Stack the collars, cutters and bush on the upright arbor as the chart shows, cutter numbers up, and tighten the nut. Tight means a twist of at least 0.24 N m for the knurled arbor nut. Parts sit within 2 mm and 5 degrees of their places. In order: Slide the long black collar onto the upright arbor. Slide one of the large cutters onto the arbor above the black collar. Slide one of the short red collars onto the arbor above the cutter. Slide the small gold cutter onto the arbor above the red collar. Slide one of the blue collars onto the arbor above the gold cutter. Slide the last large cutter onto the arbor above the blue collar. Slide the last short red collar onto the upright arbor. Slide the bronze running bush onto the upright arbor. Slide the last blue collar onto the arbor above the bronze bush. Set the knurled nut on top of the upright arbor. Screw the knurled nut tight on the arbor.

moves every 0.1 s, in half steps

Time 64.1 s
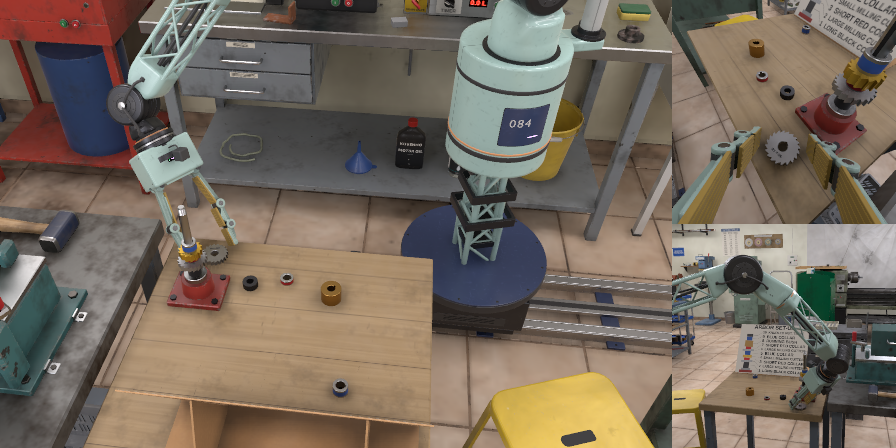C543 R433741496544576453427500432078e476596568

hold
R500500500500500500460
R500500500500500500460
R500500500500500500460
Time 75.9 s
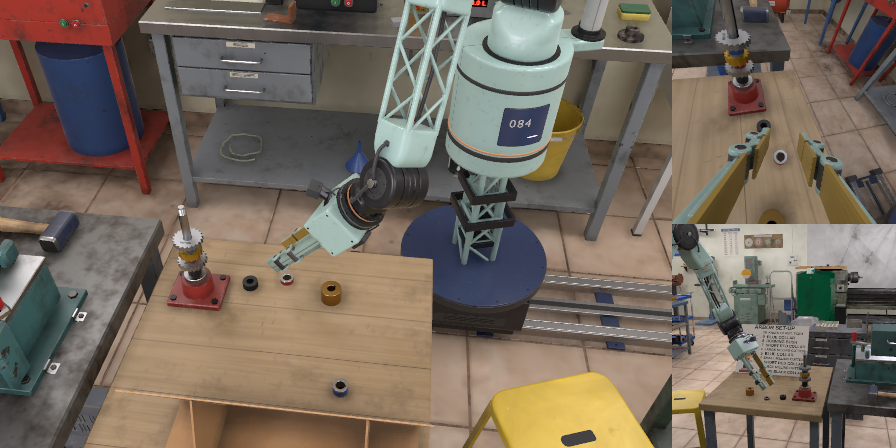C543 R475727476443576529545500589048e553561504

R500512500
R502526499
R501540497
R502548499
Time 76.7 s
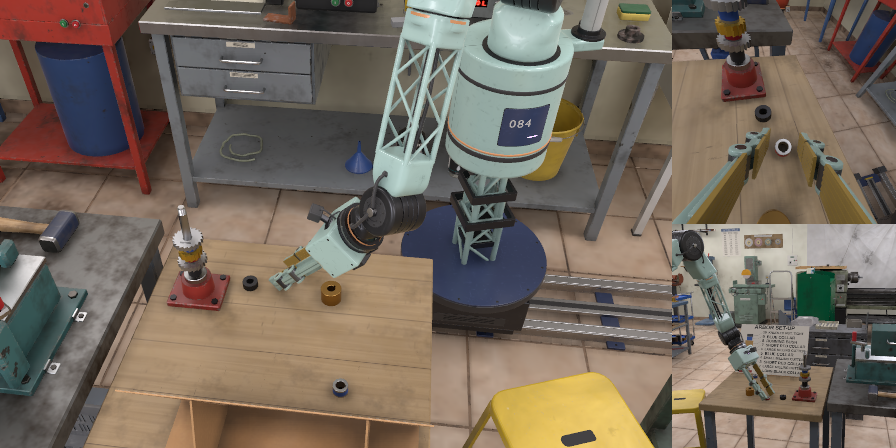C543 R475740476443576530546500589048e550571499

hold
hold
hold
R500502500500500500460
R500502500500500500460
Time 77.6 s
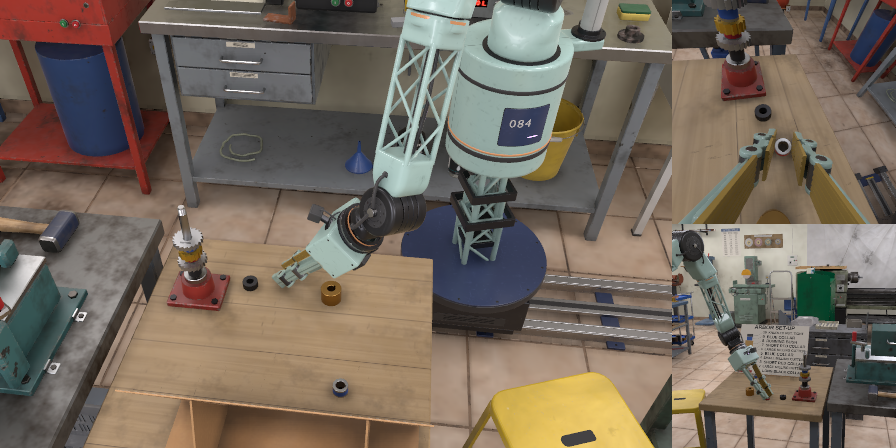C543 R475741476443576529546500589027e550571499

hold
hold
R500488500
R498470501499498498500
R490448502498490494500
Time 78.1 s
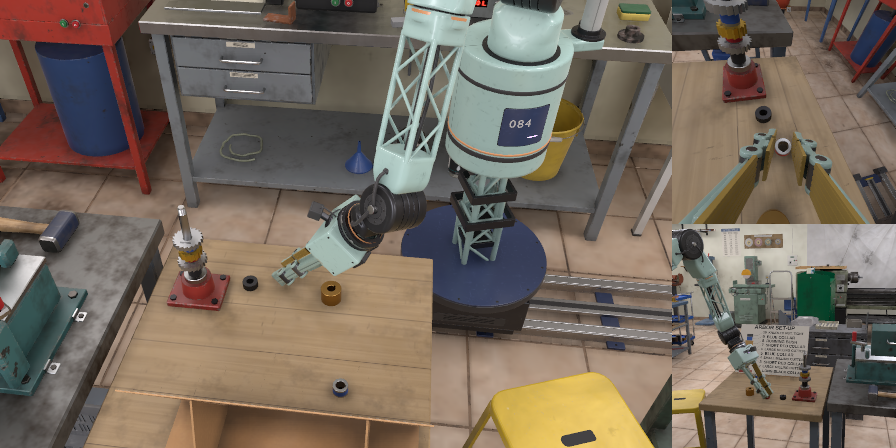C543 R475738476442576529545500589026e551569500

R477434503496480491500
R470432500495470487500
R467438494493466488500
R468446491494466490500
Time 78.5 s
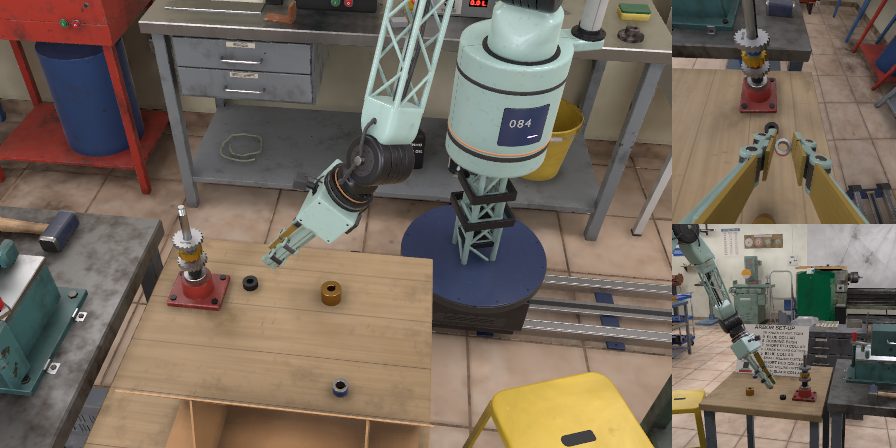C543 R470726476444581517529500596026e549553513

R472450490494464490500
R473452492494464492500
R475452493494464492500
R477456492494464492500
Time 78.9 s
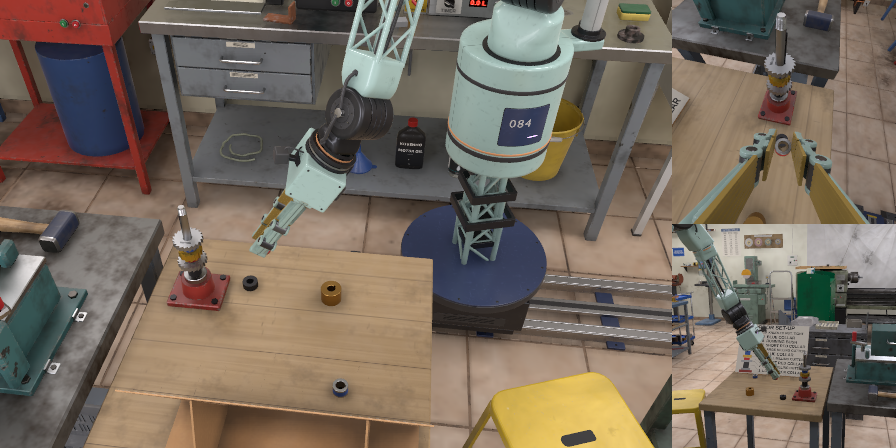C543 R464715474446584500503502600026e546542525

R477456492495462493500
R477458492494462496500
R478458494494462496500
R477458492494462496500
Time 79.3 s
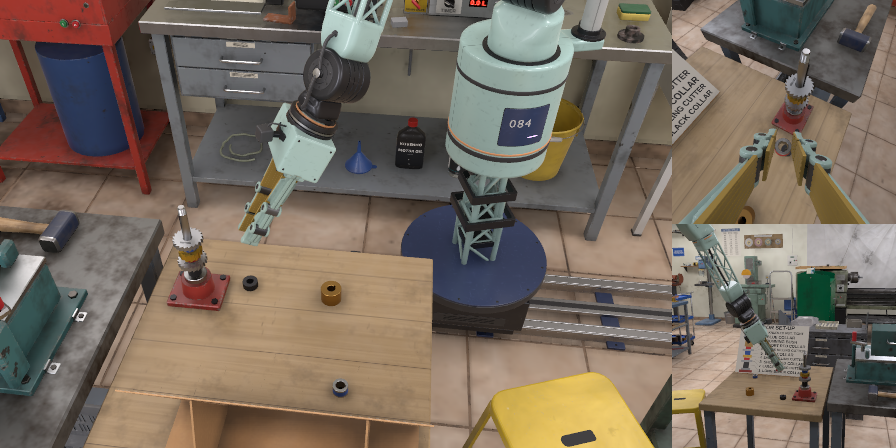C543 R459705472453586481473506596026e543534537

R477460492495462498500
R476460490493462499500
R477458492494462500500
R475456491494462500500
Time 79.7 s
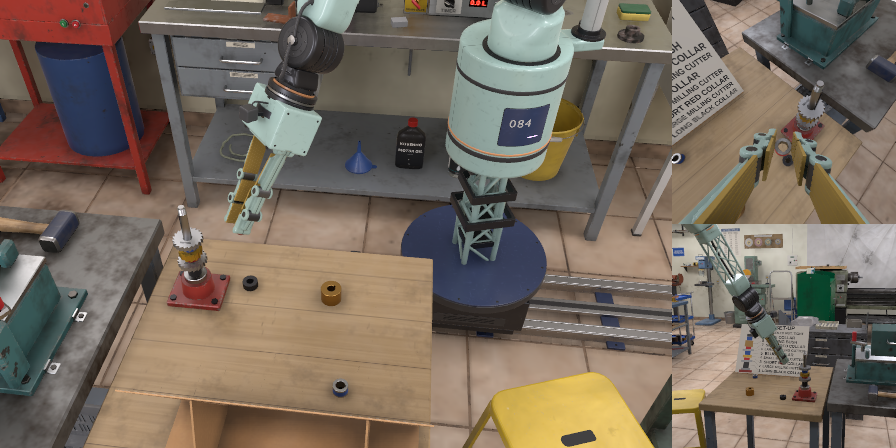C543 R455697471459586468450508586026e539529547

R474456489494464502500
R475460491495464504500
R466452486493464505500
R466458490492462508500
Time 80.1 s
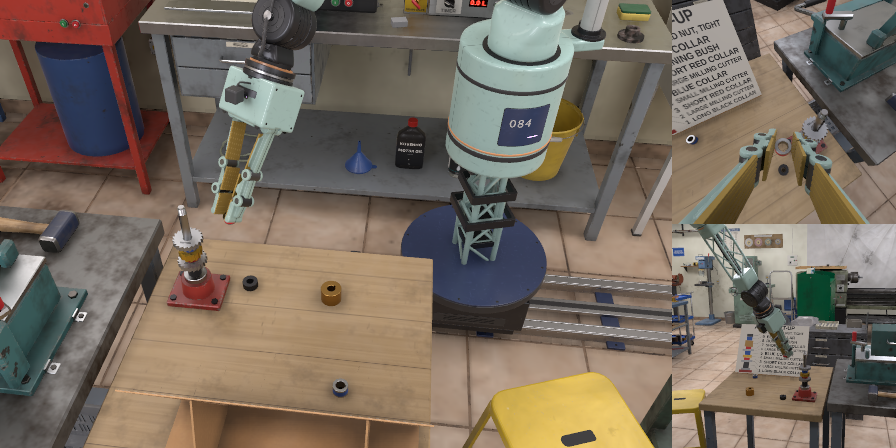C543 R451689469468584457428508569026e535527555

R468460491493462505500
R458456487491464510500
R457460490493466509500
R450466488494468511500
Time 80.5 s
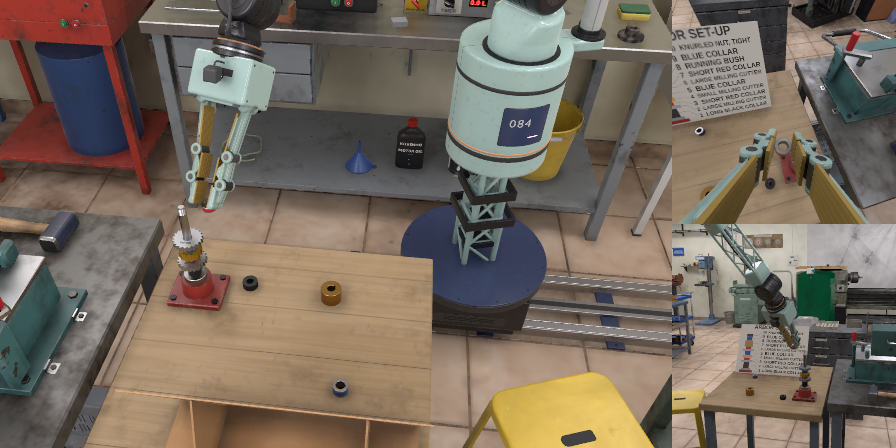C543 R442679467477580444410505544026e529527562

R448476489494472511500
R453488491493480509500
R463496494494488507500
R477502497497494503500
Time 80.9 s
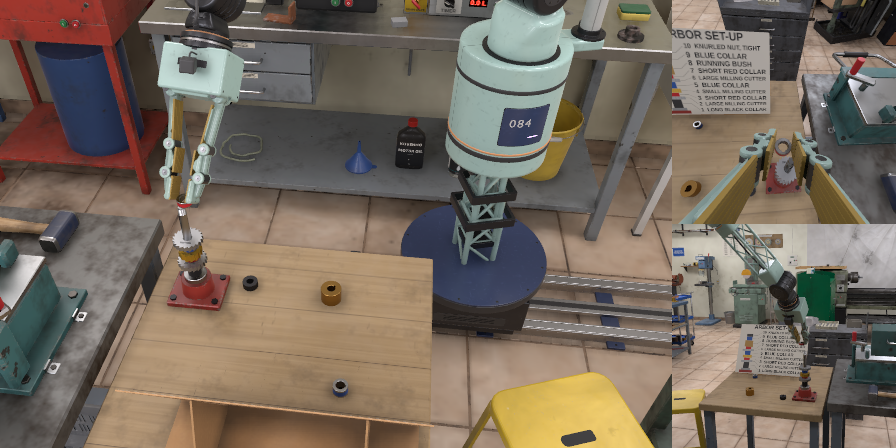C543 R432675465482577439404501529026e522532564

R486504497
hold
hold
hold
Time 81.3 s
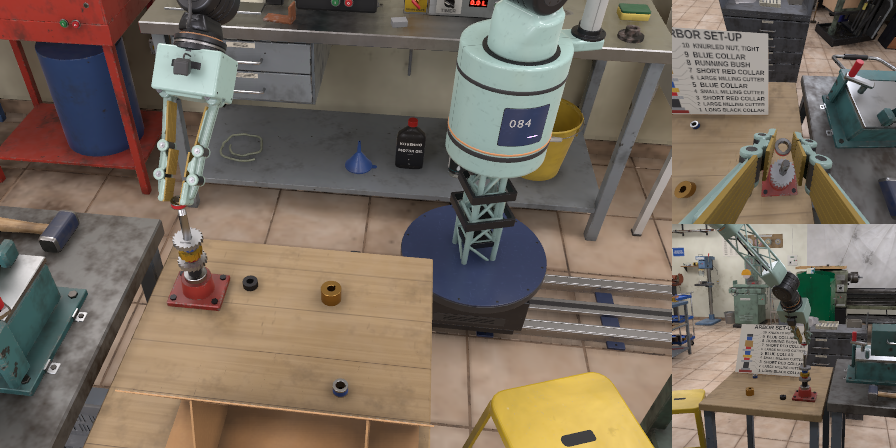C543 R431676465482577438404500528026e521533564

hold
R498504510
R496508521
R494520526498500501500
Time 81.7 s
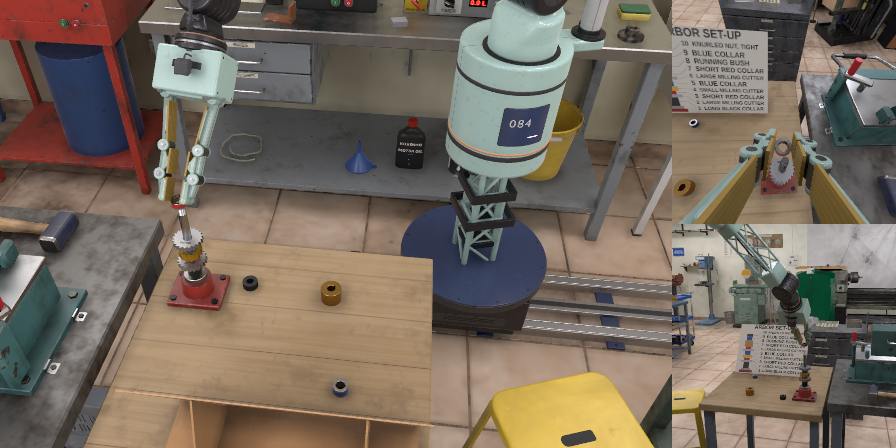C543 R430677467482577439404500528026e520533565

R495530524
R496536512
R500532504
R500530500
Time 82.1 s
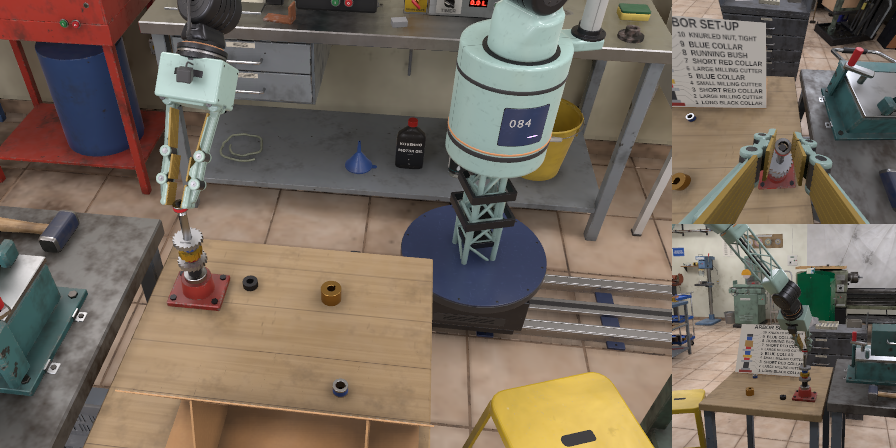C543 R429684470482576438404500528026e517536565

R500528500
R500530500
R500534500
R500542500
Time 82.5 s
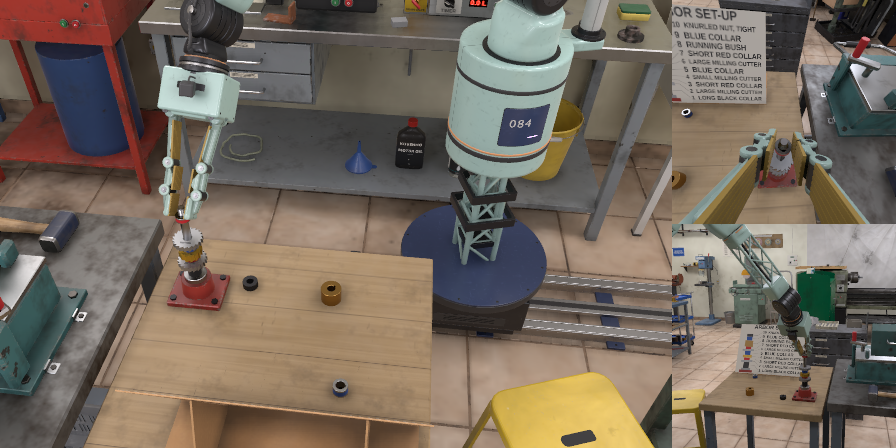C543 R429690470482577438404500528026e514539563

R500548500
R500546500
R500540500
R500524500
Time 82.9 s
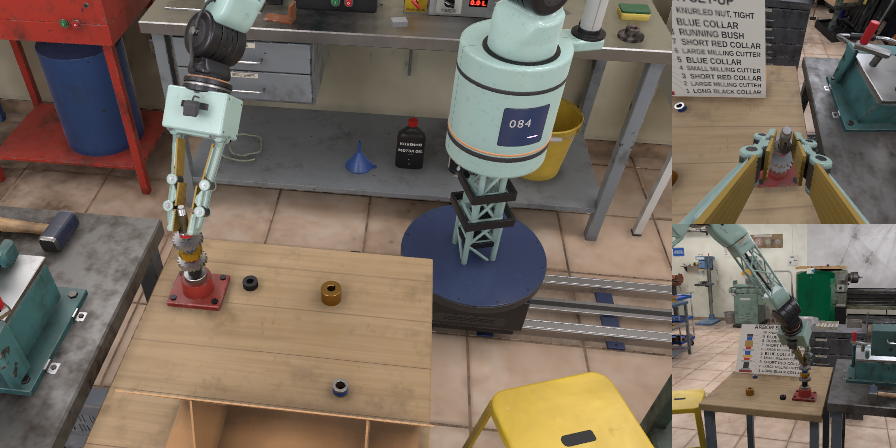C543 R429699470482576438404500528026e510545561

R500512500500500500517
hold
hold
hold
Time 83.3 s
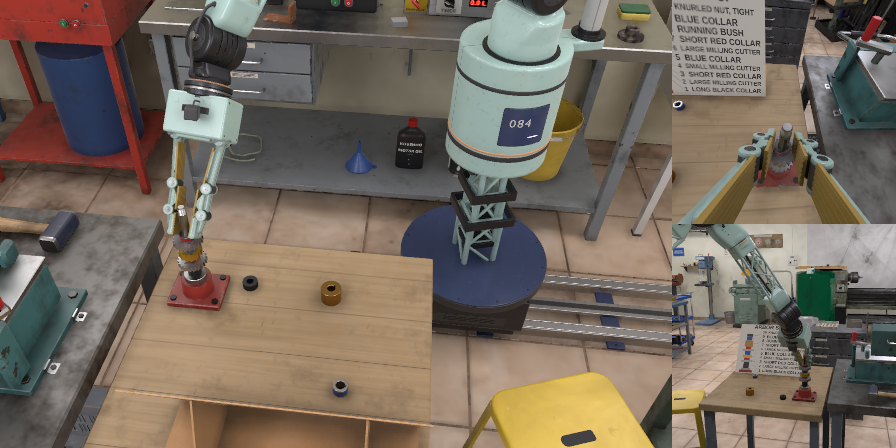C543 R429701470482576438404500528036e510546561

hold
hold
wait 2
R506494508
R513488521502500499500
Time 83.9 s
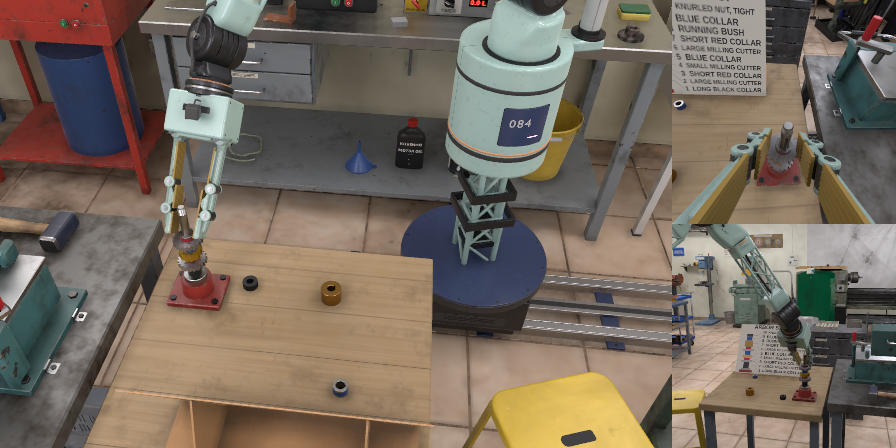C543 R430701470482576438404500528044e510545561

R531486539507508497500
R551494550514514492500
R570508543520520490500
R576522527526524489518
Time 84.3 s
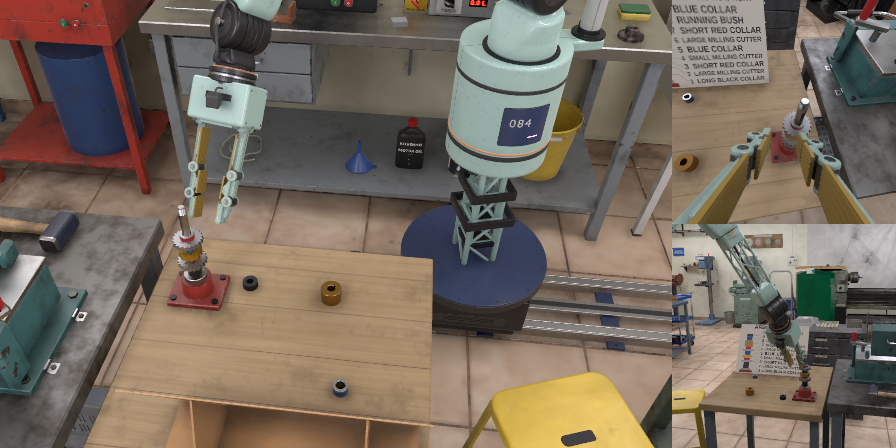C543 R441700480479583448408502539044e517537563

R573532509526522494500
R564530502522520500500
R554530499520518500500
R540522497513514501500
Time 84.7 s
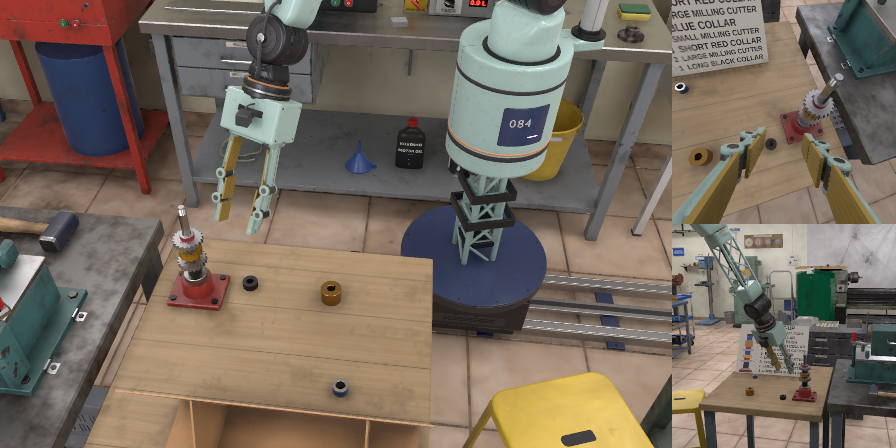C543 R454705480474589462414496552062e527533554

R523514499507508501500
R517512504504506500500
R515512500503504501500
R514510498503504501500
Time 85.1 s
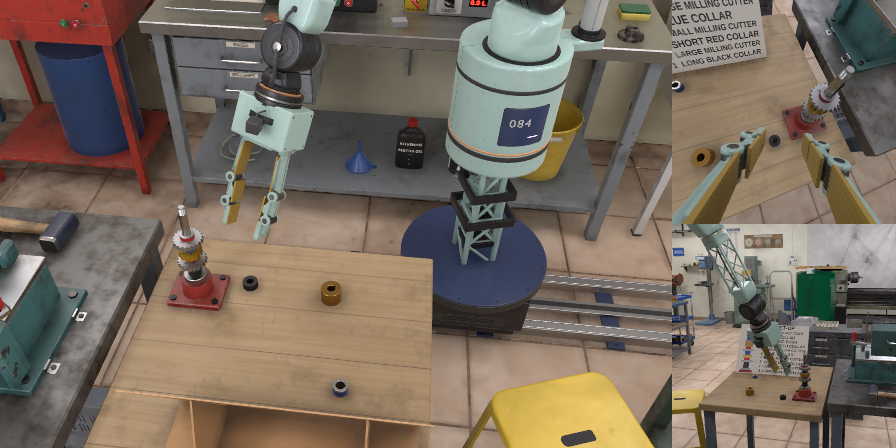C543 R457708480471589466417494555062e530533551

R515510500503504501500
R513508499503506503500
R513508499503506503500
R514510498503504501500
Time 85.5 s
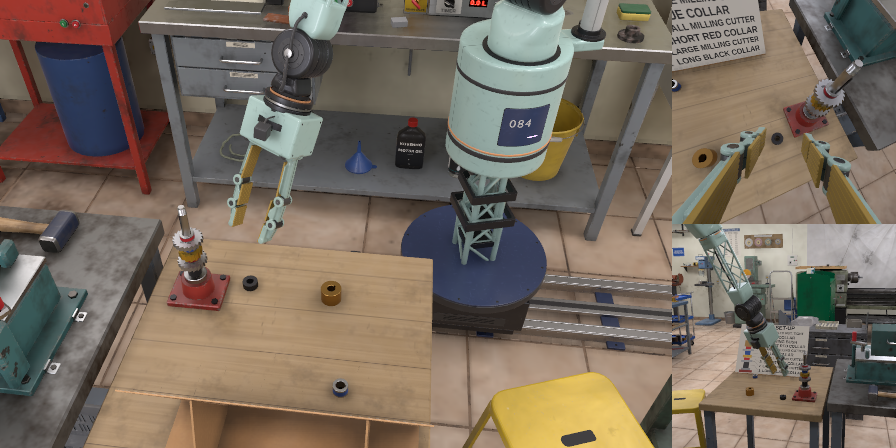C543 R460709479469590469419492558062e533533548

R515510500503504501500
R516510502503506501500
R513510501503506503500
R514510498502504504500
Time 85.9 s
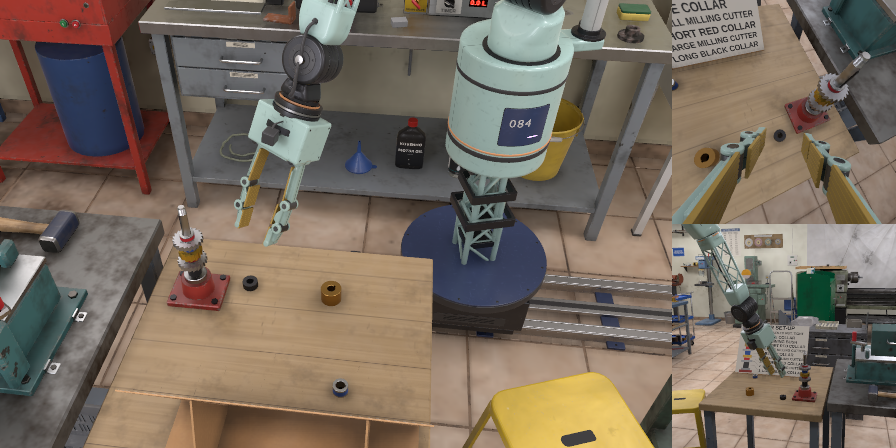C543 R462711479466590472421490561062e535533545

R520514496500506504500
R524514495499508507500
R525514492497508508500
R528518490497508508500
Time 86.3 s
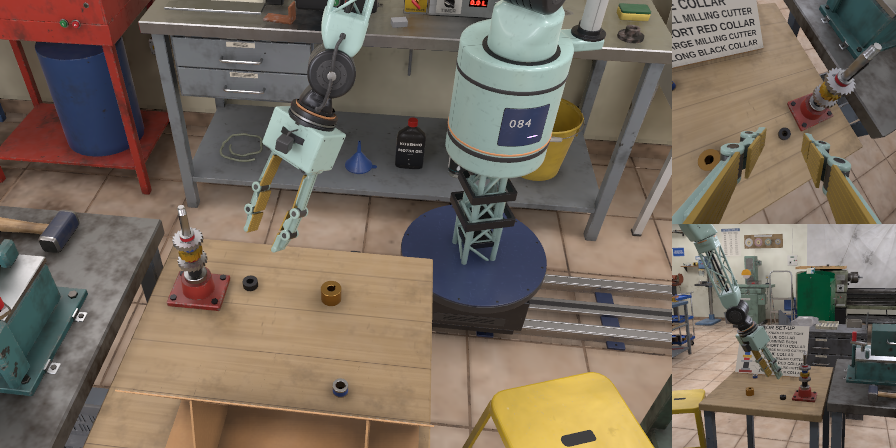C543 R467714478462588473425487565062e537534541

R528516489498508505500
R525516492500508504500
R527518493498510505500
R541528483492512508500
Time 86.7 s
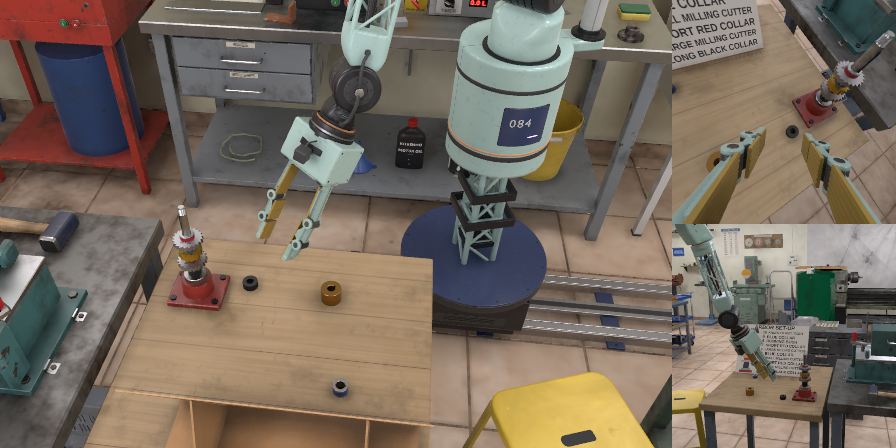C543 R473717476456586474430486571062e541536535

R552534474487514510500
R562536468482514510500
R576534464479510507500
R582526464477506503500
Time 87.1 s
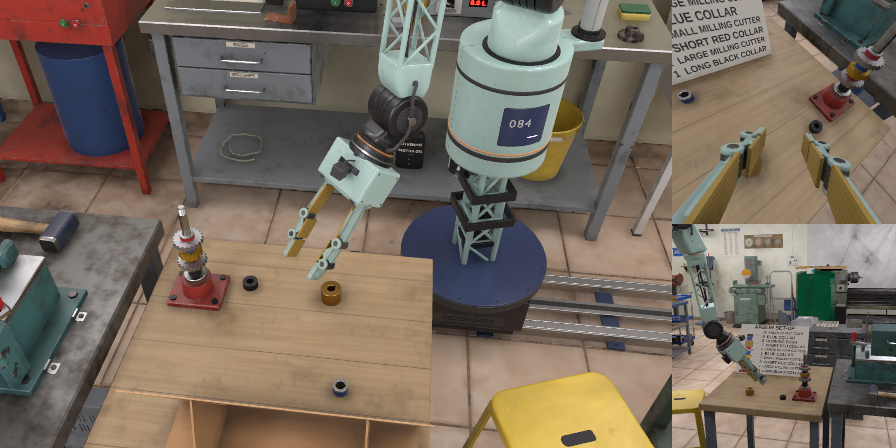C543 R488725469449579467438493578062e547543523

R575518471480504500500
R556510479486500497500
R532504489
R516504496
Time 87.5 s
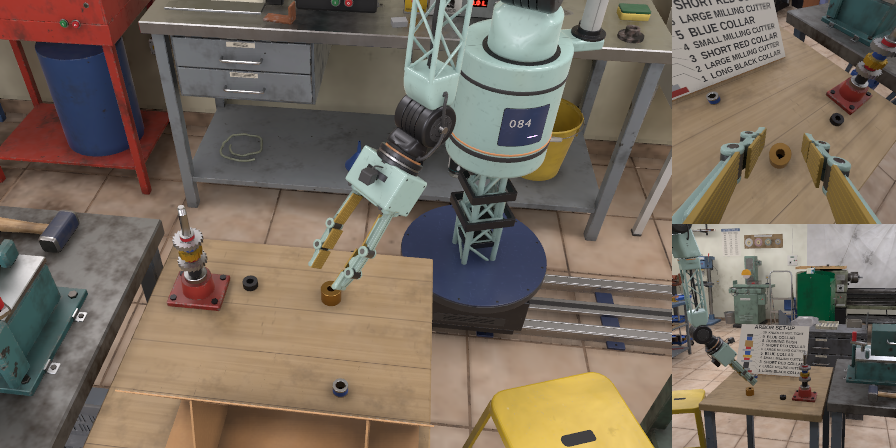C543 R498726465449576461439499579062e553546517

R504502498499500498500
hold
hold
hold
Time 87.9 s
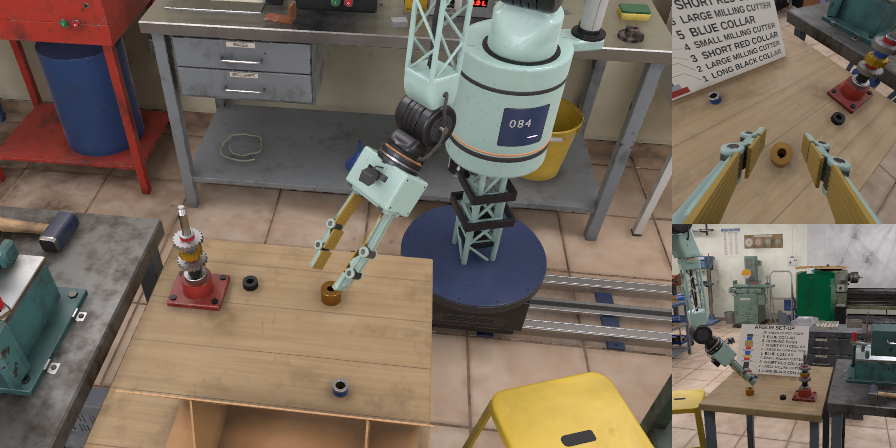C543 R498727465449577461439500579062e553546517

R500510500
R501524502
R500540500
R500546500
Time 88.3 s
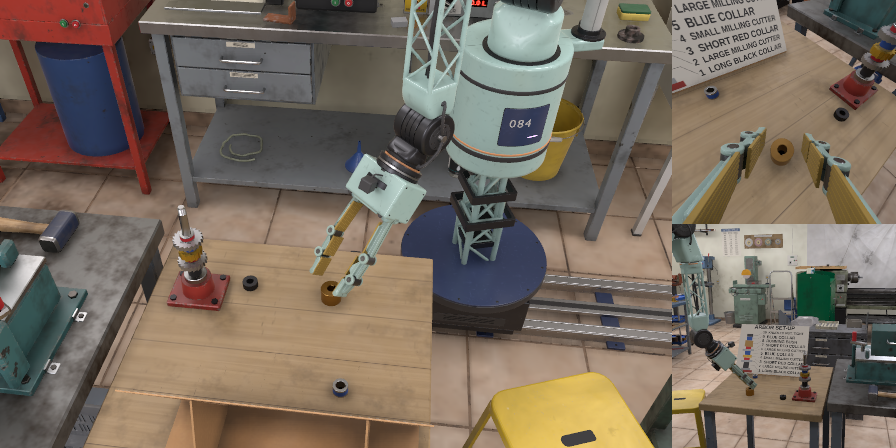C543 R498732465449577461439500579062e551550514

R500546500
R501540502
R501526502
R500514500
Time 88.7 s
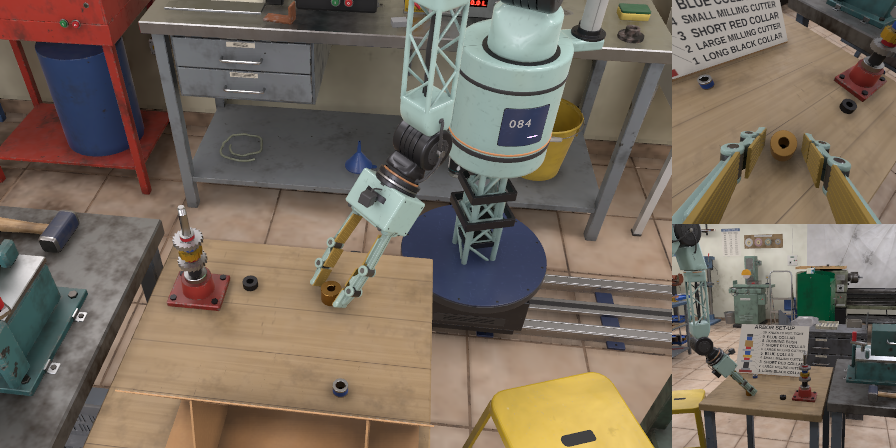C543 R498740465449577461439500579062e548557510

hold
hold
R500500500500500500460
R500500500500500500460
R500500500500500500460
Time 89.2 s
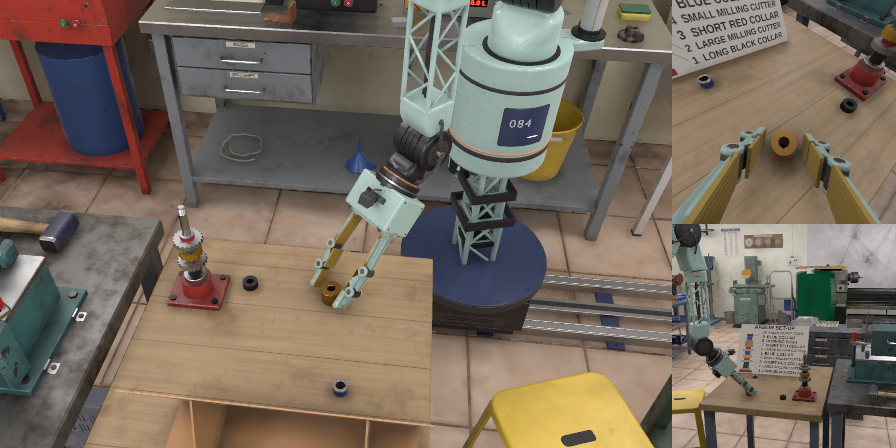C543 R498740465449577461439500579060e548558509

R500500500500500500460
R500500500500500500460
R500502500500500500490
R500500500500500500490
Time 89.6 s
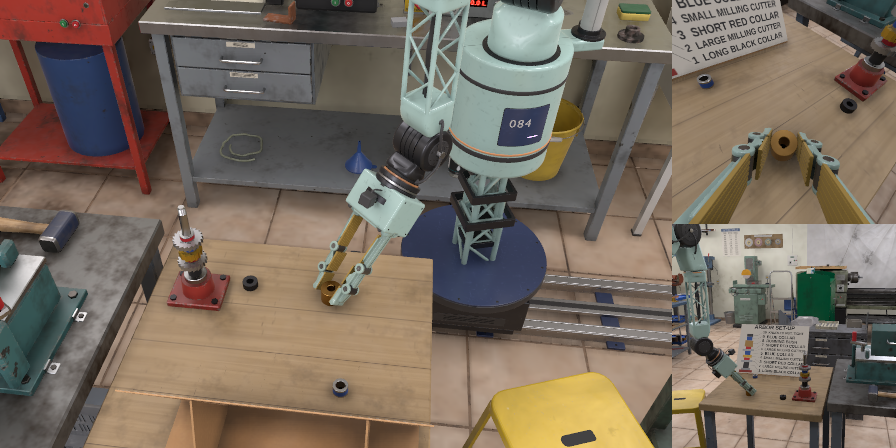C543 R498740465449577461439500579041e548558509

R500500500500500500490
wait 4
R500488500
R496470502500498500500
R484440504506496500500
R468418507512492502500
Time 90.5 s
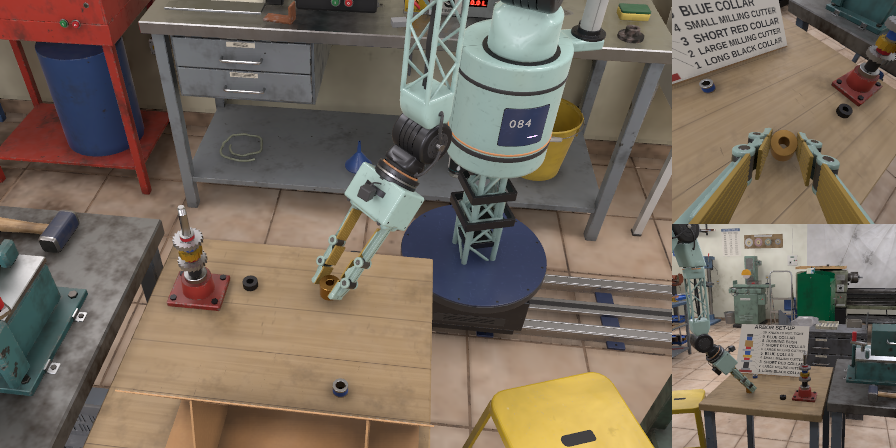C543 R497734465449577461438498578041e549552513

R447414503517488499500
R428420498519486499500
R424428495518482497500
R429432495516480496500
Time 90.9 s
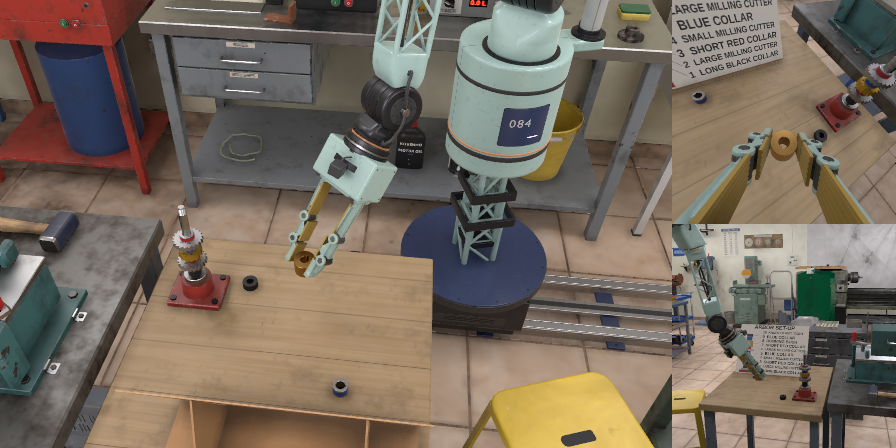C543 R484718465455583467429489570041e548538528

R434436493509478496500
R440444490504476494500
R444448495503476492500
R453456496501480493500
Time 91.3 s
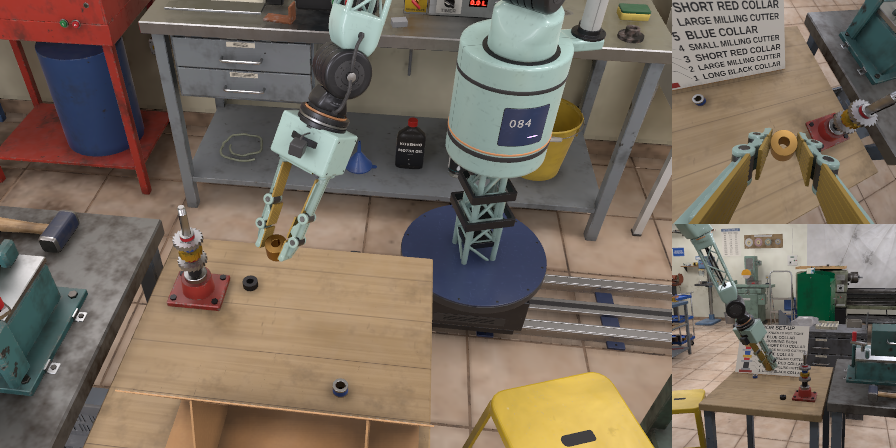C543 R471706464466588466418490556041e542532540

R465464493498486496500
R474470489496488500500
R478476494495488498500
R475472491495486498500
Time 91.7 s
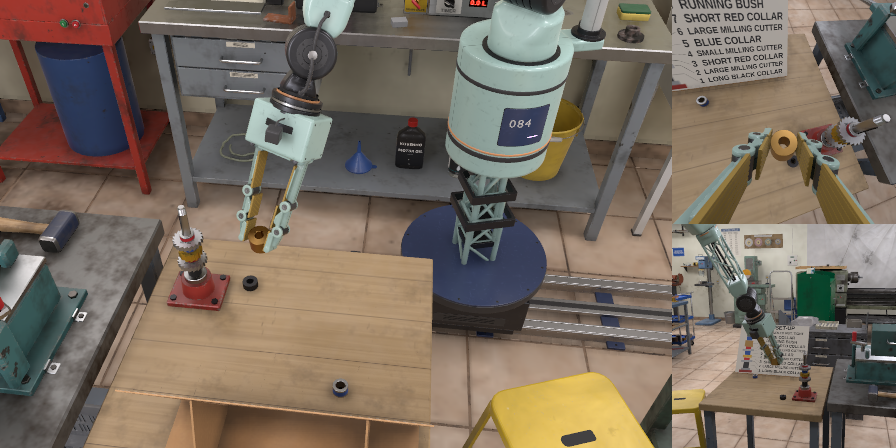C543 R465701463471588463413492549041e539531545

R474474495496486495500
R462466496493480494500
R446452494487472495500
R431440496483468496500
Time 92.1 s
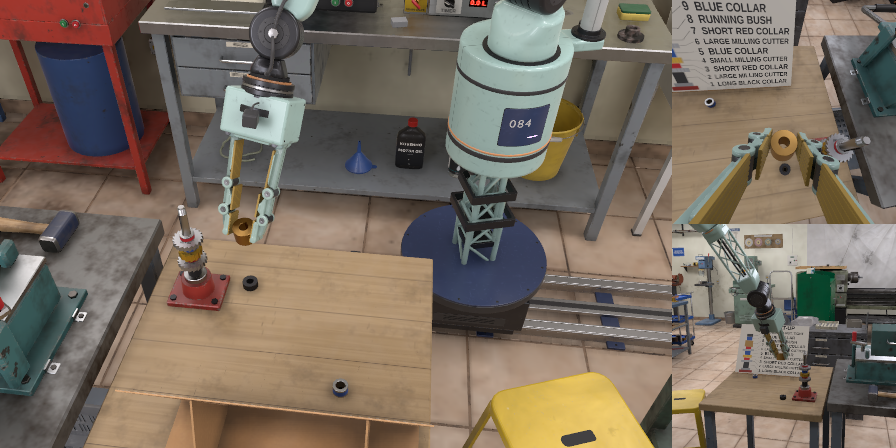C543 R457693462481588455406497535041e533531551

R428436498480466498500
R427438502477470501500
R429442506476476504500
R439454510480482504500
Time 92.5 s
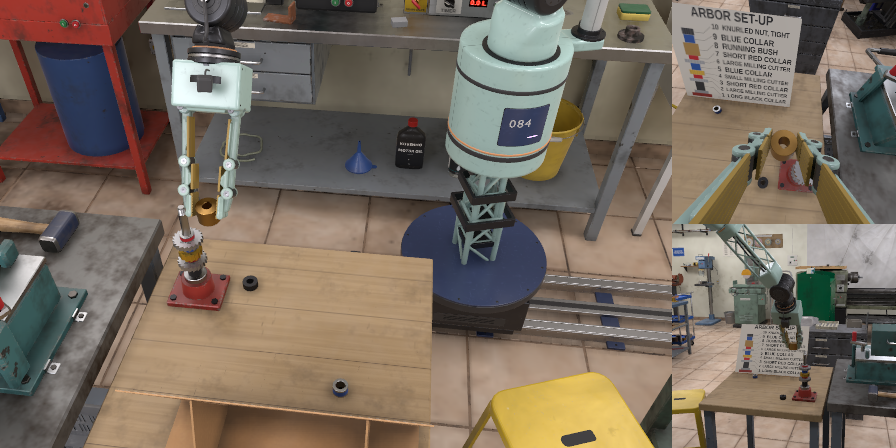C543 R443682462492582443401501515041e522534561

R453470513484490504500
R472482510491496504500
R485490506
R494494502
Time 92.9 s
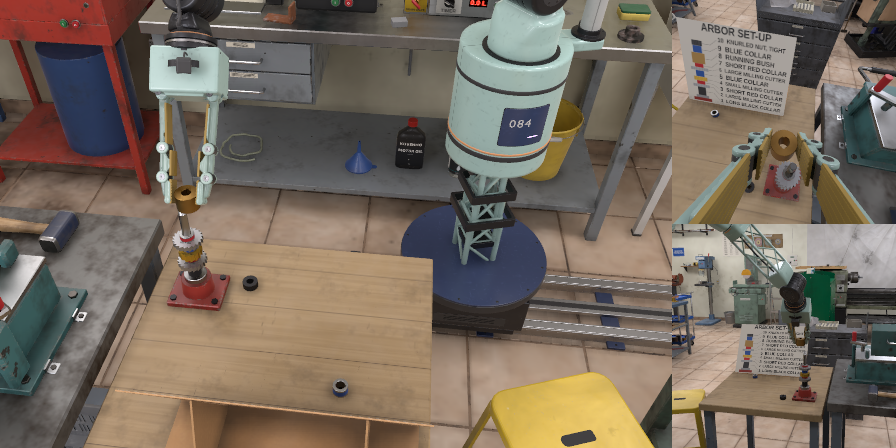C543 R434676464495576435400500508041e517536565

hold
R501498502
hold
hold
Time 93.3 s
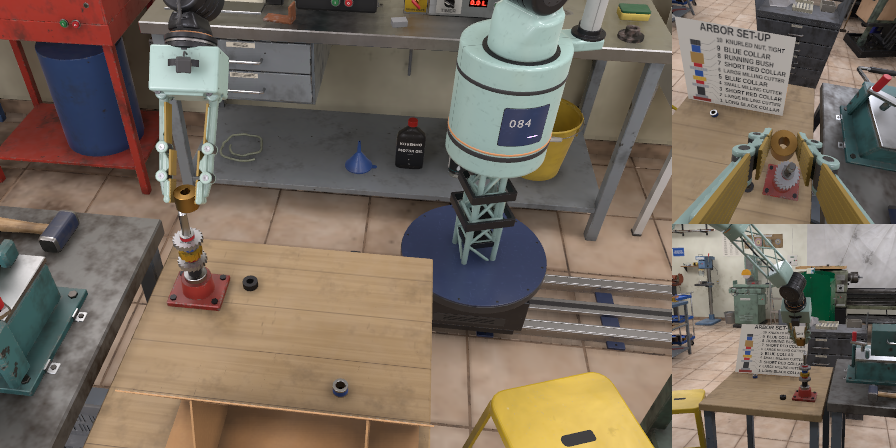C543 R434676464495576436400500508041e517536565

hold
R492500508
R485504517
R478514526500498500500
R473522529
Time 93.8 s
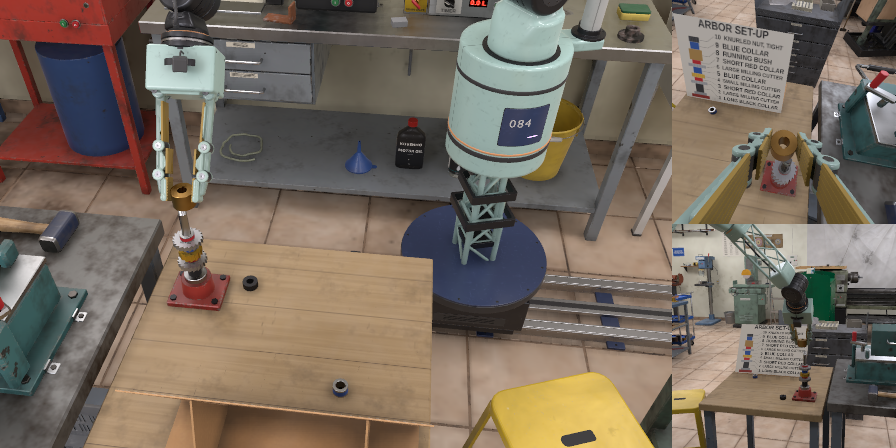C543 R432676466495577436400500508041e515537566

R480528519
R494528507
R500528500
R501526502
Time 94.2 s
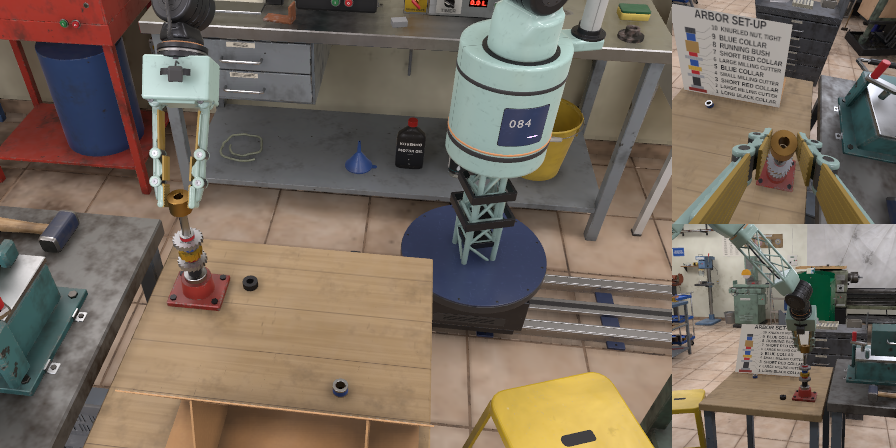C543 R429683470496576436400500507041e511541566

R501526502
R500528500
R500534500
R500540500
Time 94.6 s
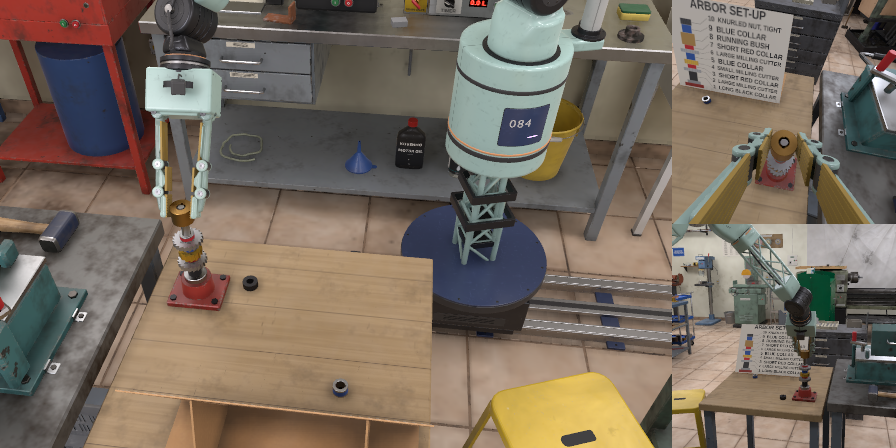C543 R429689470495577436400500507041e509544565

R500540500
R500534500
R501522502
R500510500500500500517
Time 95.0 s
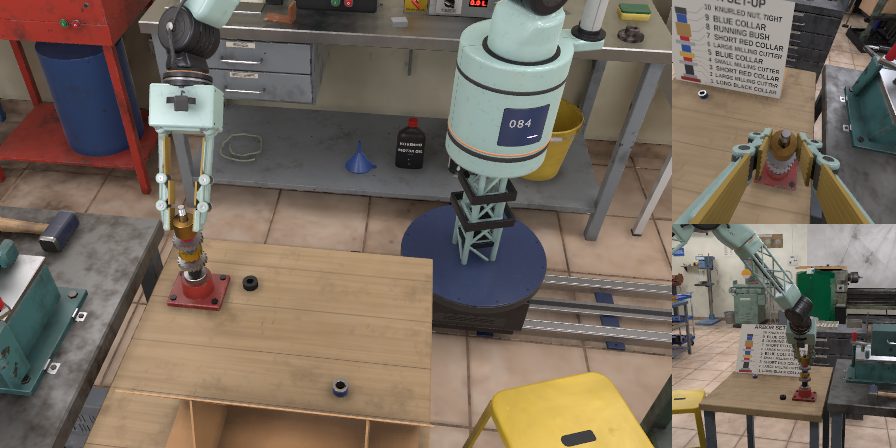C543 R429697470495576436400500507041e506548564

hold
hold
hold
hold
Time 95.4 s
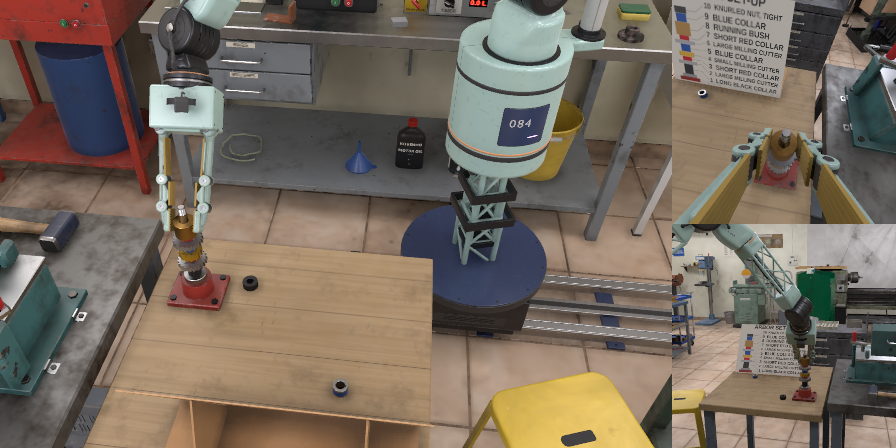C543 R429698470496577436400500507041e506549563

hold
hold
hold
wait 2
R501492513
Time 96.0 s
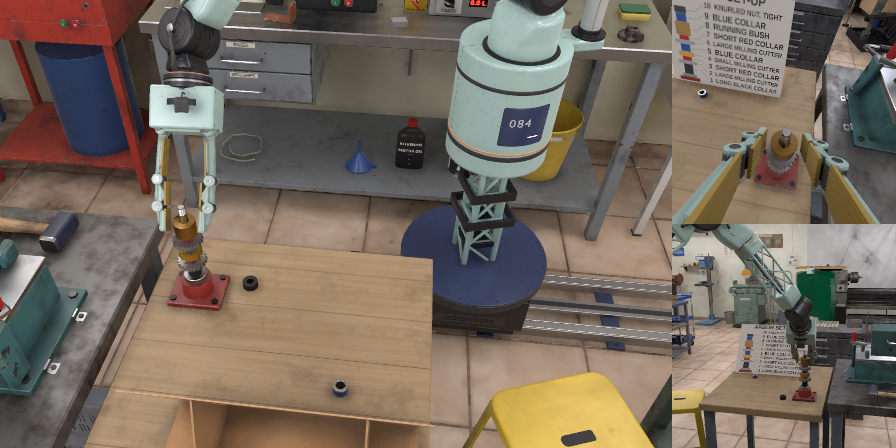C543 R429698470495577436400500507058e506549563

R505484528500502500500
R517472551506510498500
R531466565510520494500
R557474550514524492500
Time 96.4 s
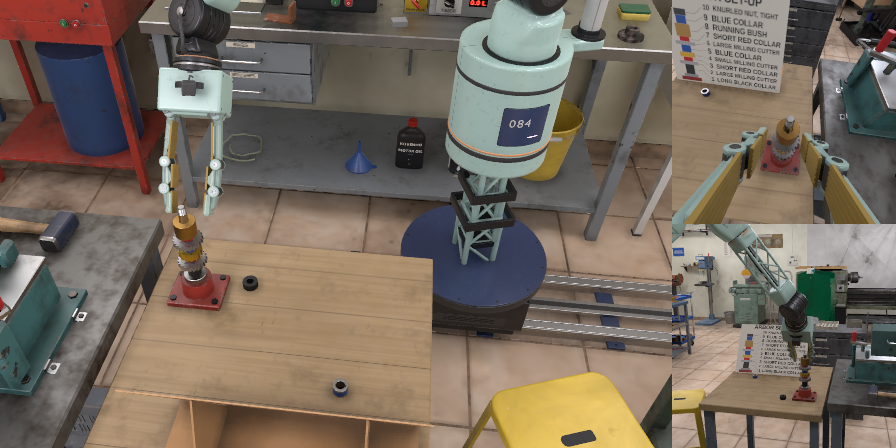C543 R433693479492578438401501515058e511540569

R578488522516522491500
R597506488520522492500
R605512472521524493490
R608516457520528496500
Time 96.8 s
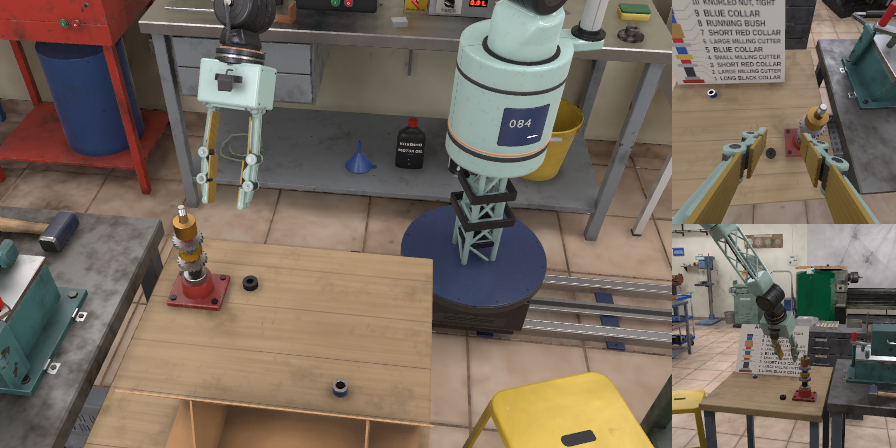C543 R451692480486585449405504532058e526529564

R606520452517528499500
R599524446514528503500
R590528441510528504500
R574526443507524506500
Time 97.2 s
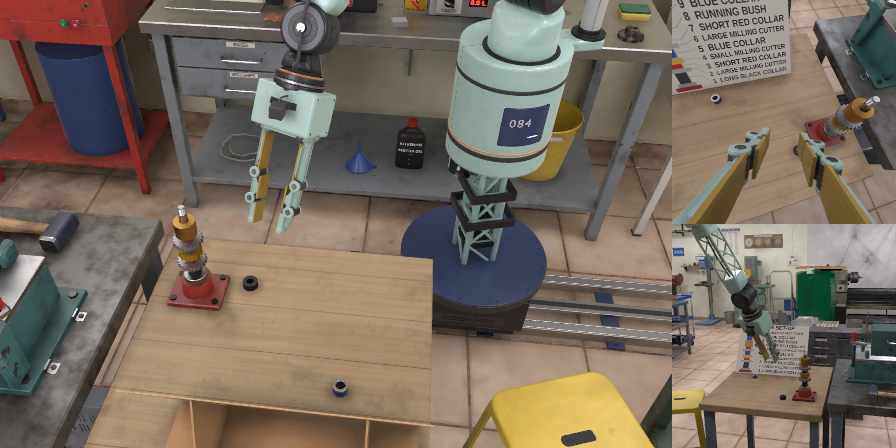C543 R470696470476588460413500550048e542525550

R558524452502518506500
R545524457500516506500
R543526452499516507500
R543528441495516509500
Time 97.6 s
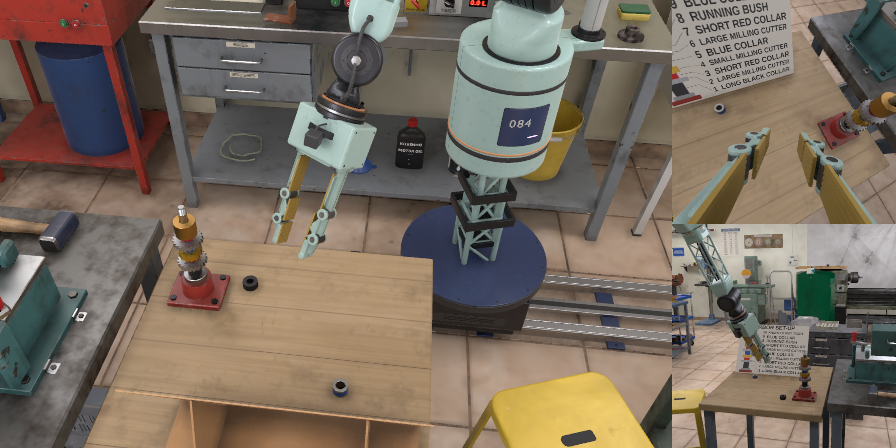C543 R483701458466587465423495563048e551528538

R541530433491518510500
R541534420488518512500
R539540410485518511500
R536546403483516511500
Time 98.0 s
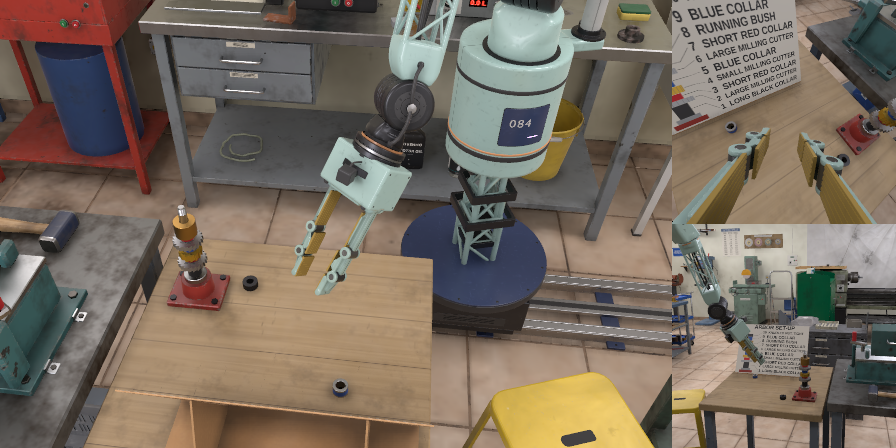C543 R490708444456583465431494572048e559537522

R534546399480514510500
R535550401484510509500
R532550405488504507500
R528548417
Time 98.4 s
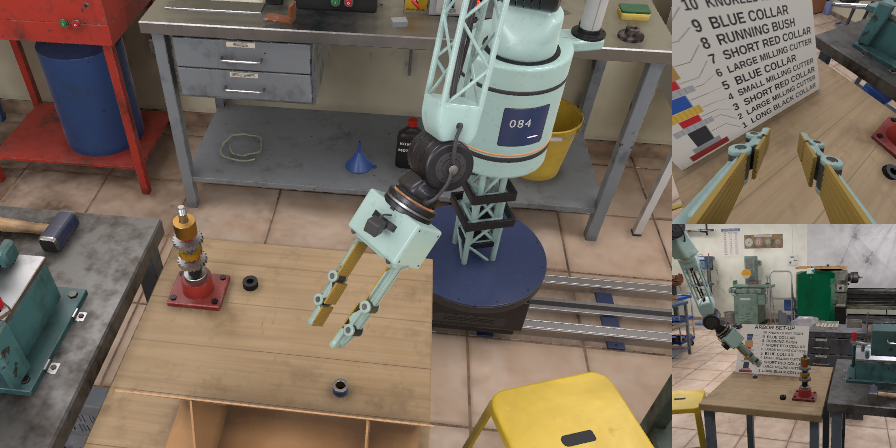C543 R499720421448576461439499579048e566552505

R523542434
R515528457
R507516475
hold
